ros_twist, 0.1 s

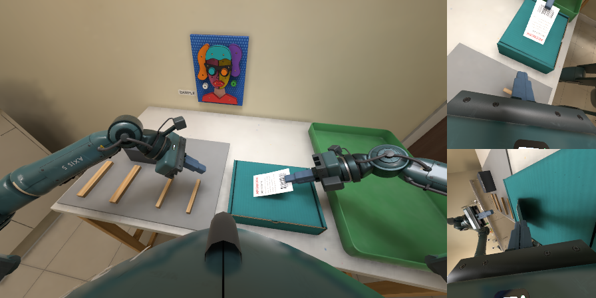R 363 -190 116, 12 83 -54, -7 -53 -84, 0. L 389 66 131, 6 -69 -72, -100 -8 0, 0. Base. Head 0 46. Camera 110 0 501, 70 0 -72, 0 -100 0

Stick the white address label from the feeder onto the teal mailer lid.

right_twist: {linear: {x: -0.004, y: -0.029, z: -0.068}, angular: {x: 0.00, y: 0.00, z: 0.00}}
right_gripper: {position: 0.000}
left_twist: {linear: {x: -0.013, y: -0.225, z: -0.006}, angular: {x: 0.04, y: -0.04, z: -0.34}}
left_gripper: {position: 0.000}
cmd_vel: {linear: {x: 0.000, y: 0.000}, angular: {z: 0.00}}
head: {pan: 0.00, tilt: 0.00}
